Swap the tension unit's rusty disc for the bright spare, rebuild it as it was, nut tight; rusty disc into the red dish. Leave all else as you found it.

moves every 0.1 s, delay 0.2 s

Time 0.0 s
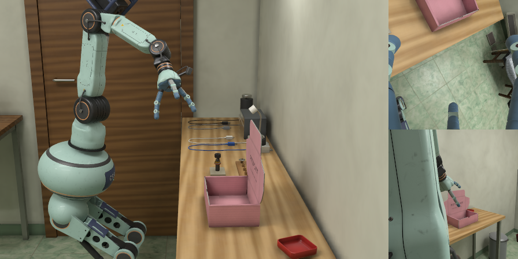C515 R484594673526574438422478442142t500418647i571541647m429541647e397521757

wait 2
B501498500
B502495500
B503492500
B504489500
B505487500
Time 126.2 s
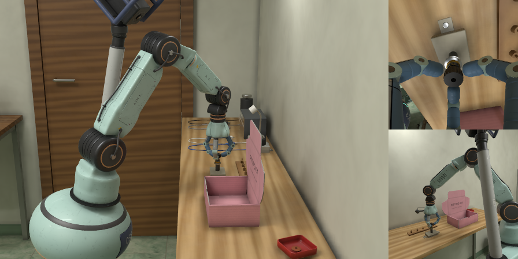C515 R523648692500600500574500433029t500477633i520511632m481512632e474536640

R500500500500501500500t500501500i496498500m504497500
R500500500500501500500t500499499i500501500m504498500
R500500500500501500500t500502498i496499498m503498498
R500500500500502500500t500508495i489494493m510494493
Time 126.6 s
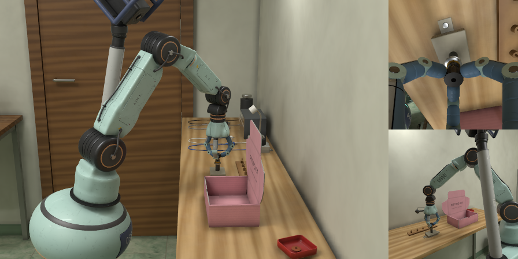C515 R523648692500600500573500432020t500481633i516509633m485509633e474536640

Rt500511494i486492490m512493490
R500500501500501500500
R500499500500501500500m512493491
R500499500500501500500t500508495
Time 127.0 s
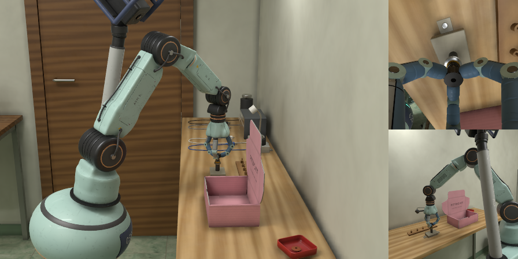C515 R523649692500600500572500430018t500483632i515508632m486508632e474536640

R500499500500501500500
R500499500500504500500
R500499500500515500500
R500499500500526500500
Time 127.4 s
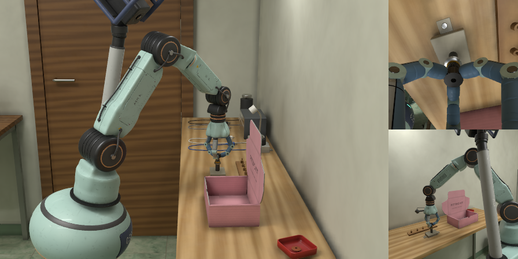C515 R523649692500600500571500429018t500483632i515508632m486508632e474536640

R500499500500532500500t500509495i485494490m512491490
R500500501501532500500t500510494i483495488m513489488
R500500501501530500500t500512492i480495486m514486486
R500500500500527500500i479496486m514484485
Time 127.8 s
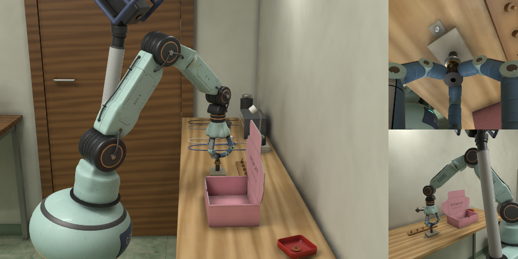C515 R523649692500600500533500406019t500483632i517504632m488512632e474536640

R500500500500517500500m513482485
Ri478498486m511480485
hold
Ri477499486m510478485
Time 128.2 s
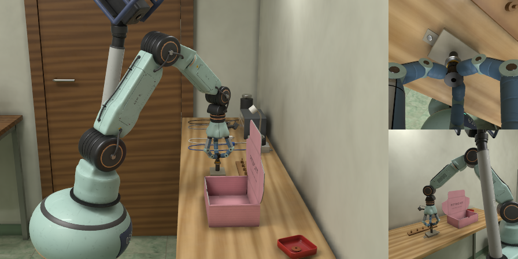C515 R523649692500600500508500400019t500483632i518503632m490514632e474536640

Rt500510494i483496489m510484488
Rt500503498i494500497m504495497
R500499500500499500500t500499500i501500500m499501500
R501500500500495500500t500497500i503502500m497502500
R501498500500491500500t500495500i504503500m495503500
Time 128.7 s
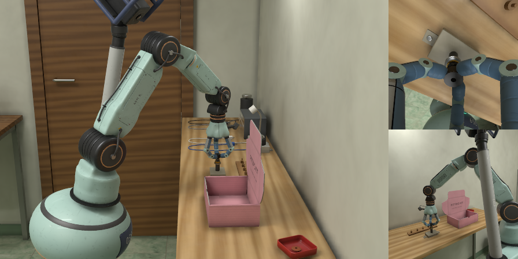C515 R523649692500600500510500400020t500482632i518503632m490515632e474536640

R500492500500493500500t500485501i513511503m482507503
R499484500501498499500t500483508i515513511m479506511
R499477499504500496500t500480513i512512511m479505513
R498473498507500493500t500488511i508509509m487502510
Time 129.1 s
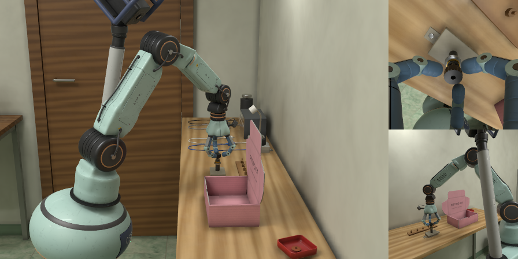C515 R523645692501600501518501402046t500469635i528512636m476520636e473535638

R497472497510500490500i504505505
R496473497512501489500
R495473496512501489500t500498500
R494474495512500488500t500500499m500499500
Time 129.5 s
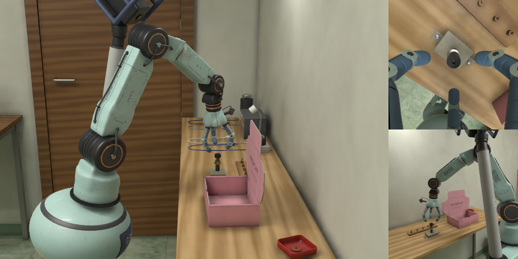C515 R522631692516597517519514403069t500457646i537521645m463522646e462528627

R493474494512500488500
R492475493512500489500
R492475493512501488500
R492476494511501489500
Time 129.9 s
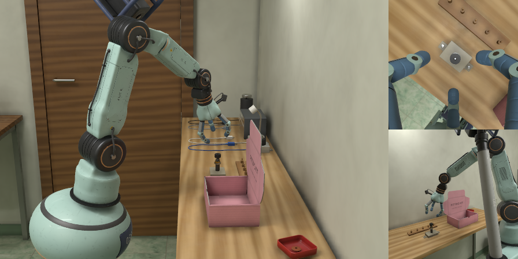C515 R520621690531589533522527406069t500457645i537521646m463522646e448522614

R493478495510500490500
R495483496508500492500
R497491498505500495500
R499497499
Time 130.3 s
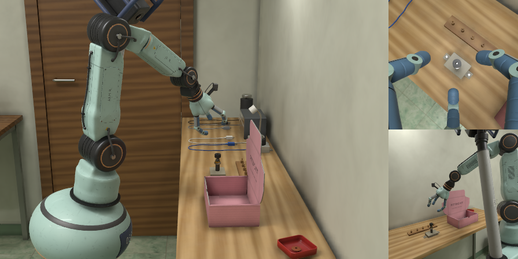C515 R517611687544577546526538411069t500458645i537521646m463522646e437521604

hold
hold
hold
hold
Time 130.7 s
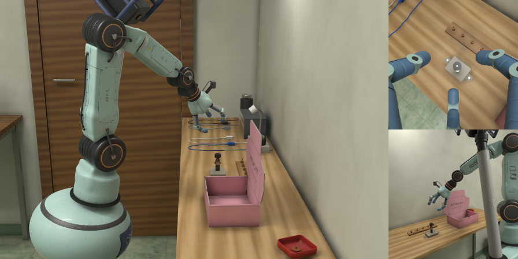C515 R517611687545576547526539412069t500458645i537521646m463522646e436521603

hold
hold
hold
hold
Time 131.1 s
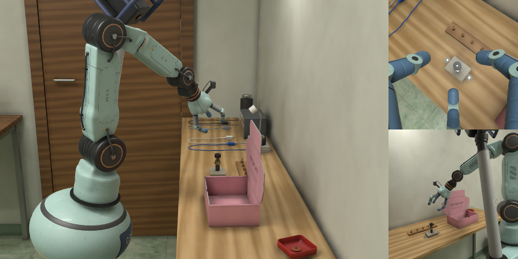C515 R517611687545576547526539412069t500458645i537521646m463522646e436521603

hold
hold
hold
hold
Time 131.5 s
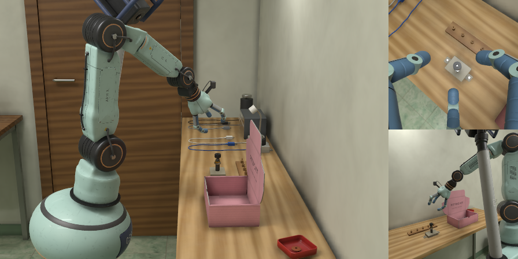C515 R517611687545576547526539412069t500458645i537521646m463522646e436521603

done
